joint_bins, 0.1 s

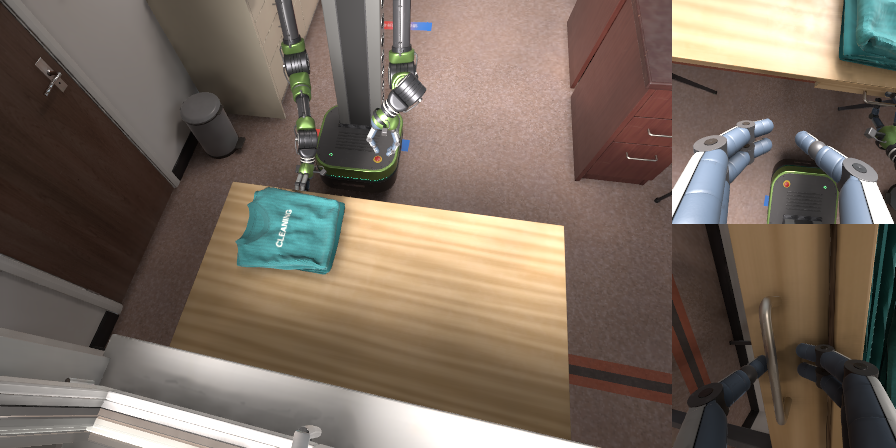R joints -19 10 73 -13 -51 25, 692 -80 708, 96 -1 -27, 27 -1 96, 28, tips 0 -24 146, 12 21 145, -12 21 145. L joints 11 17 114 48 -111 100, 578 234 922, 34 -1 -94, 3 -100 2, 24, tips 0 21 145, 12 -20 146, -12 -20 146. Torso joints 534. Base. Camera 1397 365 2022, -41 -19 -89, -20 97 -11

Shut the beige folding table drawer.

128 128 129 128 128 128 77 128 128 128 128 128 128 128 129 128 128 128 129 128 128 128 48 128 128 128 128 128 128 128 128 128 128 128 128 128
